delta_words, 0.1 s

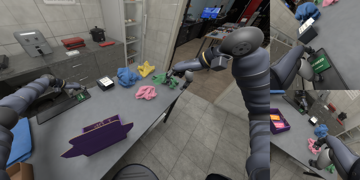R 188 272 313, 0 100 0, -75 0 66, 41, tips 15 19 124, 23 75 125, 6 75 125, -10 41 66, -21 39 59. L -449 539 498, -1 100 0, -74 -1 -68, 76, tips 15 -1 124, 24 -92 126, 6 -92 125, -10 -40 66, -21 -39 60. Base. Camera 1418, 0 70 72, 100 0 0

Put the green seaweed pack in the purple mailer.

R right 0 open 1t501501500i500500500m500500500r500500500l500500500 L right 1 down 15 tipaway 0 open 1t500500500i500500500m500500500r500500500l500500500 B500500500
